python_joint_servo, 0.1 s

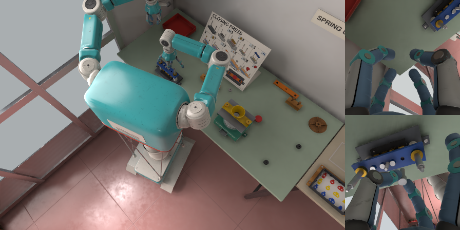R joints 85 17 -69 93 84 -94 -96, 381 34 159, 0 0 -100, -99 -13 0, 7, tips 0 -10 123, 76 0 121, 0 10 123, -76 0 121. L joints 97 50 -72 81 -78 98 -57, 521 194 304, 0 0 -100, -34 -94 0, 32, tips 0 23 123, 23 0 123, 0 -22 123, -23 0 123. Torso joints 416. Base. Camera -307 -391 1258, 33 22 -92, 44 -90 -6
right.servo_j([1.483, 0.296, -1.203, 1.625, 1.457, -1.639, -1.678])
right.gripper.move(0.007)
right.move_thumb(0.000, -0.010, 0.123)
right.move_index(0.076, 0.000, 0.121)
right.move_middle(0.000, 0.010, 0.123)
right.move_ring(-0.076, 0.000, 0.121)
left.servo_j([1.701, 0.873, -1.255, 1.413, -1.355, 1.713, -0.997])
left.gripper.move(0.032)
left.move_thumb(0.000, 0.023, 0.123)
left.move_index(0.023, 0.000, 0.123)
left.move_middle(0.000, -0.022, 0.123)
left.move_ring(-0.023, 0.000, 0.123)
torso.move(0.416)
base.move(0.000, 0.000, 0.000)

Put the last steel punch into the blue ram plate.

right.servo_j([1.429, 0.277, -1.254, 1.607, 1.396, -1.589, -1.694])
right.gripper.move(0.000)
right.move_thumb(0.000, 0.004, 0.114)
right.move_index(0.075, 0.000, 0.122)
right.move_middle(0.000, -0.009, 0.111)
left.servo_j([1.700, 0.874, -1.255, 1.414, -1.355, 1.713, -0.997])
left.gripper.move(0.031)
left.move_thumb(0.000, 0.023, 0.124)
left.move_ring(-0.022, 0.000, 0.123)
